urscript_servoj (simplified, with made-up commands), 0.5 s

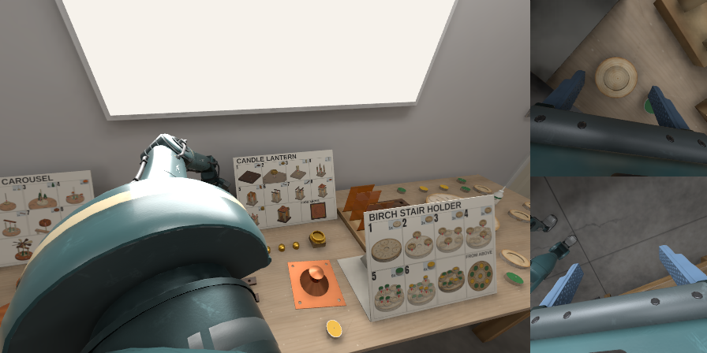R joints 128 50 -116 118 -77 78 -1, 423 -201 343, 20 -1 -98, 88 -43 18, 110. L joints 53 85 -106 41 -38 62 -137, 220 722 53, 5 -17 -98, -97 -25 -1, 92. Torso joints 495. Base. Head 60 33. Camera 74 77 623, 42 73 -54, 87 -50 0
right: servoj([2.2406, 0.8657, -2.0309, 2.0639, -1.3485, 1.3607, -0.0229])
right: rq_move(0)
left: servoj([0.9271, 1.4817, -1.8588, 0.7212, -0.6594, 1.0906, -2.3987])
left: rq_move(42)
set_torso([0.495])
set_base([0.000, 0.000, 0.0000])
set_head([1.0466, 0.5696])

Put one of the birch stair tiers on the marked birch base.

right: servoj([2.2414, 0.8672, -2.0309, 2.0655, -1.3486, 1.3610, -0.0227])
left: servoj([0.8081, 1.3752, -1.8671, 0.5870, -0.5132, 1.0766, -2.4776])
set_base([0.000, 0.000, -0.0001])
set_head([1.0438, 0.5697])
